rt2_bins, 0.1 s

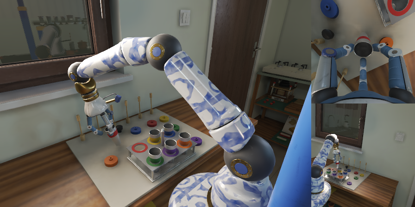R 555 137 102, -14 -23 -96, -52 85 -13, 43, tips 0 -30 146, 26 16 147, -23 14 146. Base. Camera -76 410 522, 69 -59 -42, -65 -76 0

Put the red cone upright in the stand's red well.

0 128 128 129 128 128 128 185 128 128 128 128 128 128 128 128 128 128 128 128
